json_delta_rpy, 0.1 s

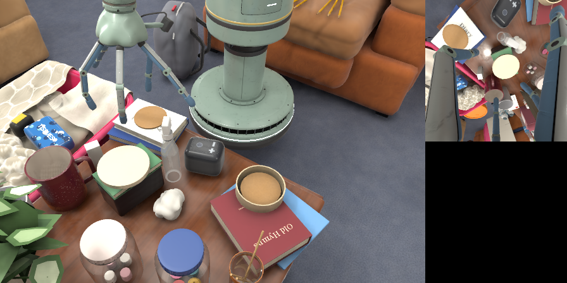R 482 -404 247, 15 -12 -98, 73 -65 19, 129, tips 0 -71 192, 138 -45 166, 42 57 192, -42 57 192, -138 -45 166. Camera 1075 -323 734, -66 12 -74, 18 98 0

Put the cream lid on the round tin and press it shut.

{"arm": {"position": {"x": 11.5, "y": -0.5, "z": -1.7}, "rotation": {"roll": 0.6, "pitch": 0.7, "yaw": -1.8}}}
